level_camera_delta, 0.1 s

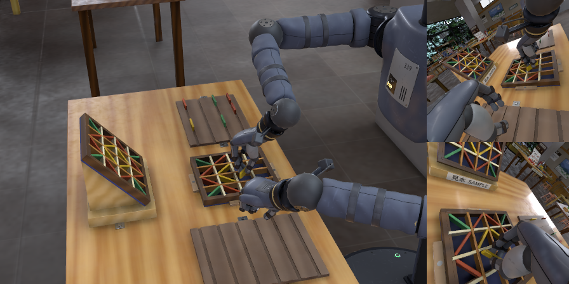R 53 882 1294, -2 100 3, -83 -3 56, 1, tips 15 37 124, 24 53 125, 6 54 125, -10 43 55, -22 42 51. L 79 836 1057, -6 94 33, 72 27 -64, 24, tips 15 -27 124, 24 -66 125, 6 -66 126, -10 -40 66, -21 -39 60. Base. Camera 929, -2 53 85, 100 3 0

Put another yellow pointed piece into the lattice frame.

R500504500507504495499t502515494i498491496m499492495r500500500l500500500 L500500500500500500499t500499500i500500500m500500500r500500500l500500500 B500500500
